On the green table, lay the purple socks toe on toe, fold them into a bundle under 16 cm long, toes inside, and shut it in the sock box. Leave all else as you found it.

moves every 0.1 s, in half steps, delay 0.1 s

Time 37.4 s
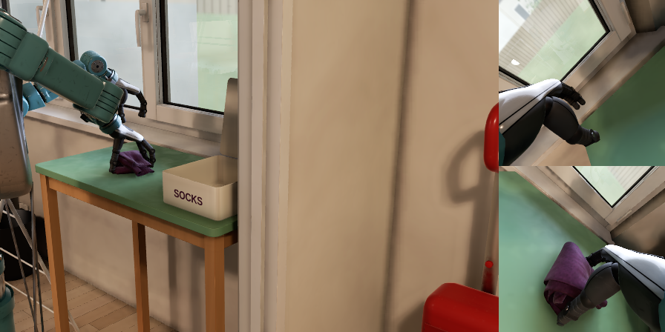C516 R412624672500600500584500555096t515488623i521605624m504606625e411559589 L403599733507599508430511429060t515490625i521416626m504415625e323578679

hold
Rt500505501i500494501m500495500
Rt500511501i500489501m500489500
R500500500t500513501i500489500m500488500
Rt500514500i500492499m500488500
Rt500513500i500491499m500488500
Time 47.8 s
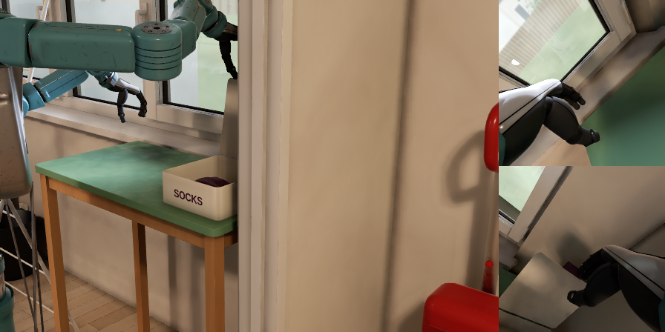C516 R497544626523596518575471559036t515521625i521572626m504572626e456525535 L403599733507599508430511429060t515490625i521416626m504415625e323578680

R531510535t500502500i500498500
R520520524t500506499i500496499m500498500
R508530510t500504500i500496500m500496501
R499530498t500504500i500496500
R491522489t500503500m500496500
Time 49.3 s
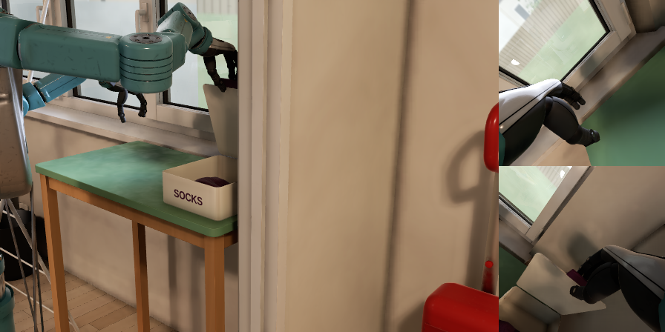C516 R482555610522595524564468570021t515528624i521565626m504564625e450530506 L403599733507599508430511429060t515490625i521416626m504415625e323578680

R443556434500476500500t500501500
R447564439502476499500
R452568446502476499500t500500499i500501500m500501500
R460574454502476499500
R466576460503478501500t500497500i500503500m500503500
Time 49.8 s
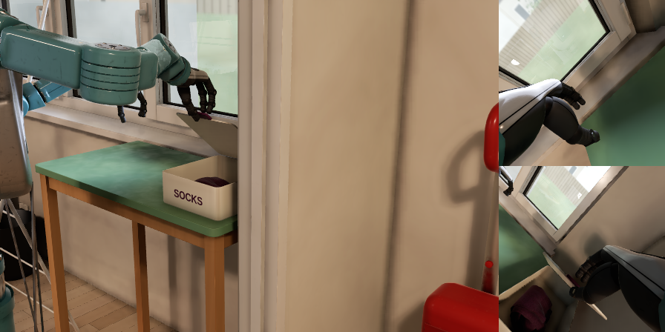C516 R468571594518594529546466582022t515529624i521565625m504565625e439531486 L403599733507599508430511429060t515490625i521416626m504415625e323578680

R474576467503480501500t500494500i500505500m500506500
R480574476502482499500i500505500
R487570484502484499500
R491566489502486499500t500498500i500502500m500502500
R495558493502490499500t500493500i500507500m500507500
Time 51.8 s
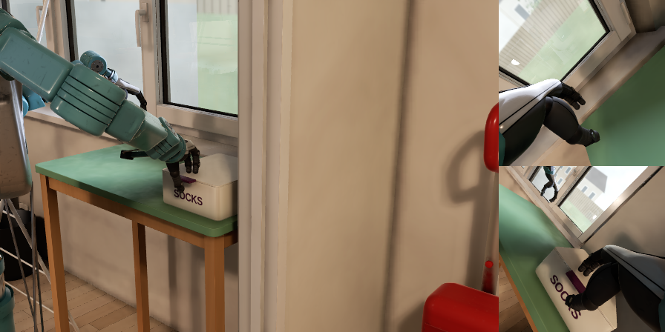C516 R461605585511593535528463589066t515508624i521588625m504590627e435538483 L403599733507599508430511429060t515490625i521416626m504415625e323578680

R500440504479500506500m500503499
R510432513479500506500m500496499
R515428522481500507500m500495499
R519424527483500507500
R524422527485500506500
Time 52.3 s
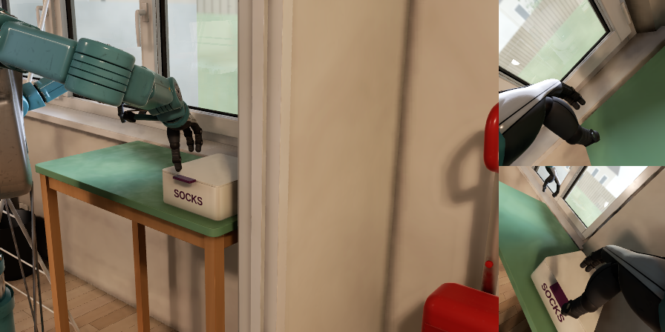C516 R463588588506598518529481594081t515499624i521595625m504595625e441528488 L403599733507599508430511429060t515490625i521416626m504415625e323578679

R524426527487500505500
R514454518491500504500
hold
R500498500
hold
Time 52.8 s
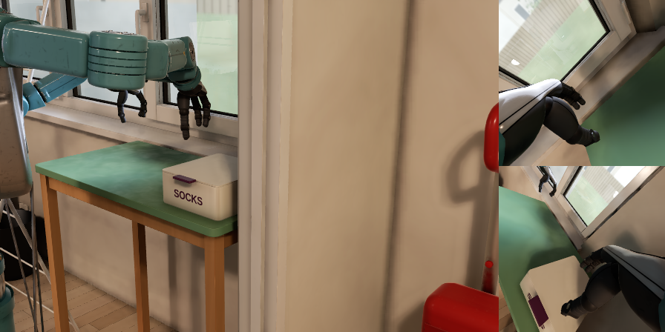C516 R466576592503600509529490595080t515499624i521595625m504595625e445526493 L403599733507599508430511429060t515490625i521416626m504415625e323578679

hold
hold
hold
hold
hold
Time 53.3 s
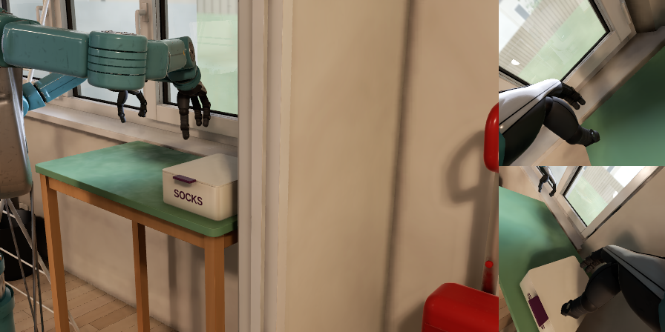C516 R466576592503599510530490595080t515499624i521595625m504595625e445526493 L403599733507599508430511429060t515490625i521416626m504415625e323578679

hold
hold
hold
hold
hold
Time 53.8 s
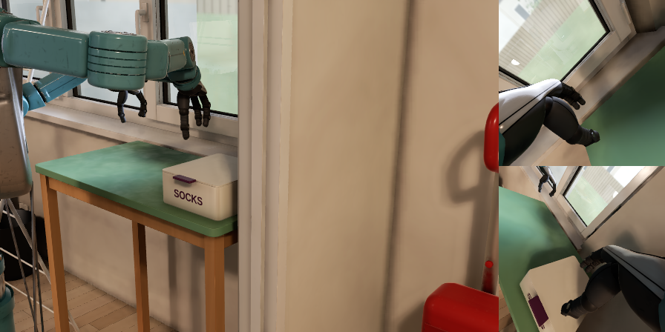C516 R466576592503599510530490595080t515499624i521595625m504595625e445526493 L403599733507599508430511429060t515490625i521416626m504415625e323578679

done
